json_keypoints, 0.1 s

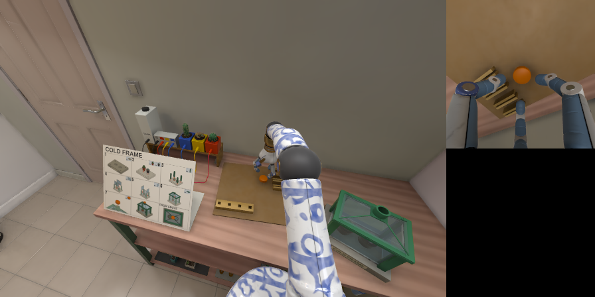R 636 105 87, -1 -2 -100, 86 51 -1, 58, tips 0 -37 147, 32 19 147, -32 18 147. Base. Camera 23 173 722, 74 19 -64, 25 -97 0
{"arm": {"points": [636.7, 107.3, 207.2, 602.3, 85.6, 87.8, 669.3, 125.3, 86.6], "thumb": [0.0, -37.3, 147.1], "index": [31.9, 18.5, 146.8], "middle": [-31.8, 18.2, 146.9]}, "base": [0.0, 0.0, 0.000]}

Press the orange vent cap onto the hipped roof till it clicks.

{"arm": {"points": [638.0, 108.5, 198.9, 604.2, 87.1, 79.3, 671.1, 127.0, 78.6], "thumb": [0.0, -37.4, 147.1], "index": [31.8, 18.1, 146.8], "middle": [-31.9, 18.1, 146.8]}, "base": [0.0, -0.1, 0.000]}
